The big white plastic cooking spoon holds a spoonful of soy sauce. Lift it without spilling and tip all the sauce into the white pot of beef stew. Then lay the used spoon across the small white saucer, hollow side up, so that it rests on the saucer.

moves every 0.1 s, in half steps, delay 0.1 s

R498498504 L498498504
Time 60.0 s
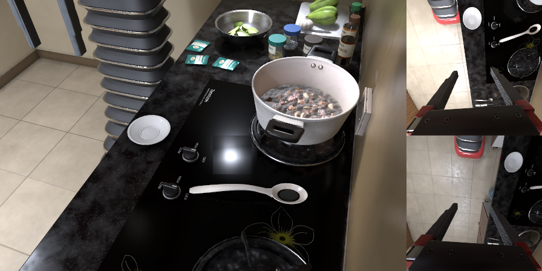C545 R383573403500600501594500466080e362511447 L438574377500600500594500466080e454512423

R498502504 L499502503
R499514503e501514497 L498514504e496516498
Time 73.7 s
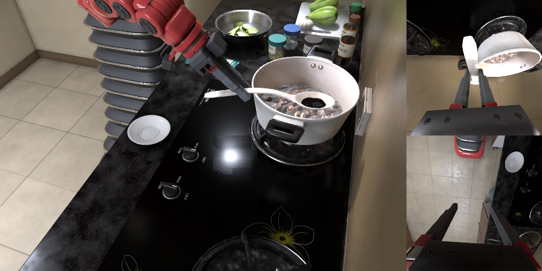C545 R383576403500600501594500466080e362514447 L522615397569571486518501598017e441581440

L550500587497500499500e514522529
L536496574493500500500e509518527
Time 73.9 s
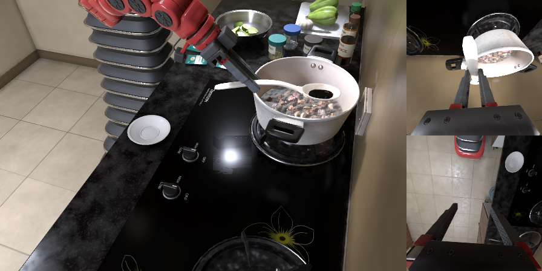C545 R383576403500600501594500466080e362514447 L527616406569572486518501598017e442582443

L523496556484500505500e506508527
L515494542476502507500e508506526
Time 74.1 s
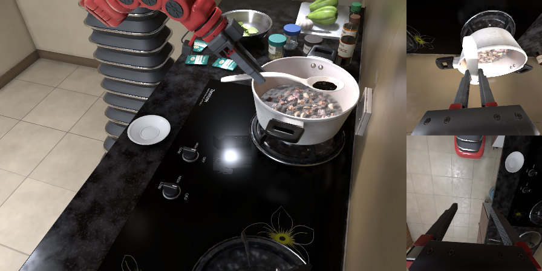C545 R383576403500600501594500466080e362514447 L530616412568571484519504598017e443584445

L511492531469502511500e510504526
L504494523463504512500e514508529
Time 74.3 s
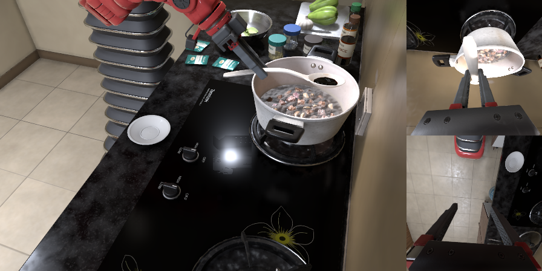C545 R383576403500600500594500466080e362514447 L531616415566572477519513597017e443584448

L504492519460504514500e515504530
L505492516458506515500e520508535
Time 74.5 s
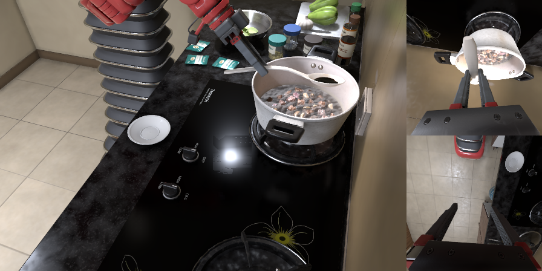C545 R383576403500600500594500466080e362514447 L532616416563571468520525595017e444584450

L504492514458506515500e526510533
L505494516457504518500e532520539
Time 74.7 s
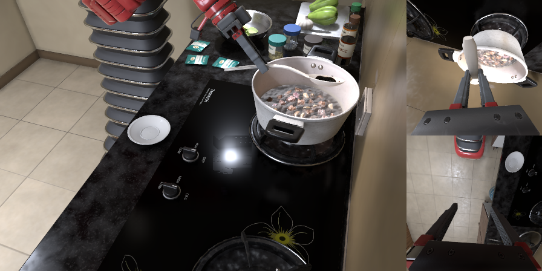C545 R383576403500600500594500466080e362514447 L532615418559569458520538590017e446585453

L502498515457506518500e532520539
L505494516457504518500e536522539
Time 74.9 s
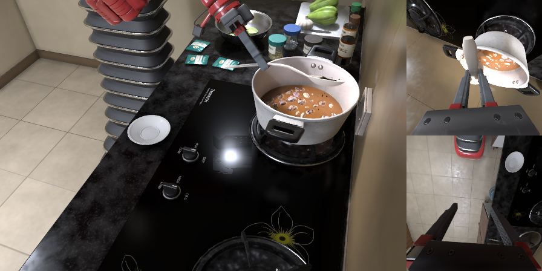C545 R383576403500600500594500466080e362514447 L533615419554566448519550584017e448586457

L504494514457506518500e537526541
L503496512458506519500e538532543
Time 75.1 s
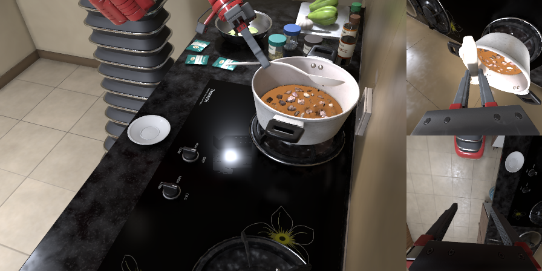C545 R383576403500600500594500466080e362514447 L533614420550561439517562576017e451588460

L503496512458506519500e538534543
L505494513459504521500e538534543
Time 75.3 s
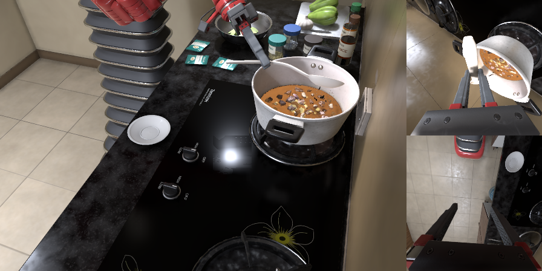C545 R383576403500600500594500466080e362514447 L533614421546555430515572567017e455591464

L504496514459504521500e536536542
L503494512459504521500e534534538
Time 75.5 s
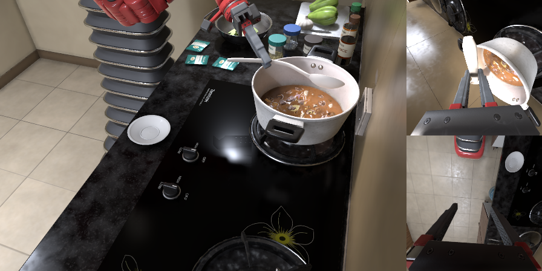C545 R383576403500600500594500466080e362514447 L534614421542549424510581558017e458594468

L504494514461504520500e529532534
L503494512467504519500e526528529
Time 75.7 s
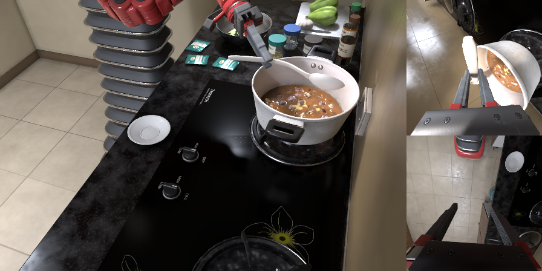C545 R383576403500600500594500466080e362514447 L534614422538541417506588547017e461597472

L502496511474504515500e517522522
L501494509481502511500e513516515
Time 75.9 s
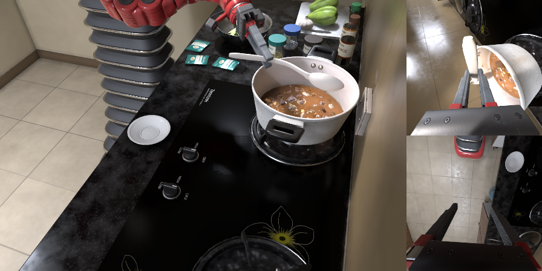C545 R383576403500600500594500466080e362514446 L535614423535535413501593538017e463600474

L500496507488500507500
hold
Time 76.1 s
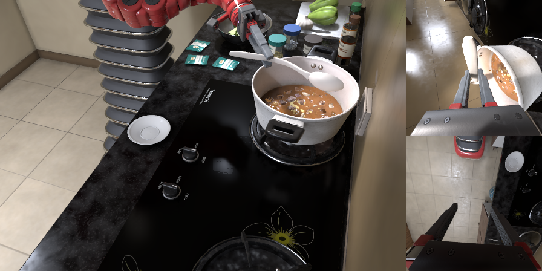C545 R383576403500600500594500466080e362514446 L535614424534531411498595533017e464601476

hold
hold
